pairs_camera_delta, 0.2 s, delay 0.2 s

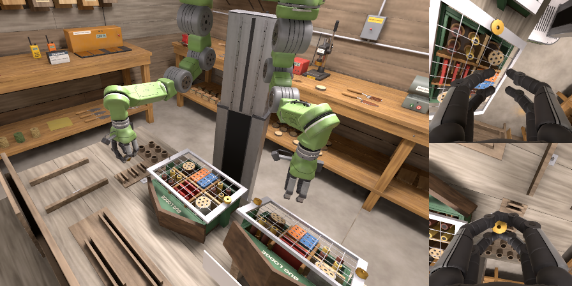R -350 56 958, -8 81 57, -91 -30 30, 0, tips 20 -4 145, 18 2 144, -18 1 144, -18 -5 145. L 241 152 740, -6 82 57, 29 -53 79, 19, tips 19 17 147, 18 -17 147, -18 -17 147, -18 17 147. Base. Camera 1581, 7 -82 -57

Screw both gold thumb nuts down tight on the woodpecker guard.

R: position x=+97 y=-11 z=+28 rotation rx=+1.1 ry=-10.8 rz=-7.9 thumb thumb_x=-1 thumb_y=+24 thumb_z=-15 index index_x=+0 index_y=-31 index_z=-22 middle middle_x=+0 middle_y=-31 middle_z=-23 ring ring_x=+0 ring_y=+34 ring_z=-24 | L: position x=-52 y=-5 z=+6 rotation rx=+1.3 ry=-15.1 rz=-9.9 grip=+1 thumb thumb_x=+0 thumb_y=+0 thumb_z=+0 index index_x=+0 index_y=+0 index_z=+0 middle middle_x=+0 middle_y=-1 middle_z=+0 ring ring_x=+0 ring_y=+1 ring_z=+0 | base forward=+0 left=+0 turn_left=+0.0
